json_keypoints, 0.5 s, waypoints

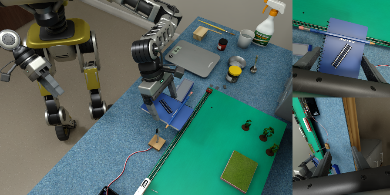R 394 41 153, 50 50 -71, -50 -50 -71, 50. L 505 387 144, 29 28 -92, 70 -71 0, 99. Camera 934 239 770, -60 12 -79, 18 98 1
{"right": {"points": [334.0, -19.4, 238.0, 411.3, 58.4, 177.8, 375.9, 23.2, 128.1]}, "left": {"points": [470.3, 353.7, 254.2, 546.3, 345.0, 144.2, 462.7, 430.0, 144.3]}}

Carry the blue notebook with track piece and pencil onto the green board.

{"right": {"points": [333.9, -19.5, 237.9, 411.2, 58.3, 177.8, 375.9, 23.1, 128.0]}, "left": {"points": [558.7, 424.5, 243.3, 631.6, 419.9, 133.5, 555.1, 497.8, 133.8]}}
